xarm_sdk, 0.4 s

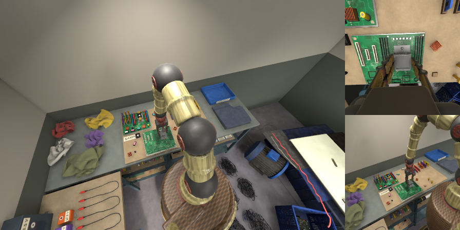R 491 -118 81, 0 0 -100, -35 -94 0, 51. Base. Camera 36 144 1044, 46 -37 -81, -63 -78 0
arm.set_servo_cartesian([490.8, -118.4, 80.9, -179.9, 0.3, -20.3])
arm.set_gripper_position(328)
base.move(0.0, 0.0, 0.0)

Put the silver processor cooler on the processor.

arm.set_servo_cartesian([490.9, -118.3, 67.5, -179.9, 0.2, -20.3])
arm.set_gripper_position(268)
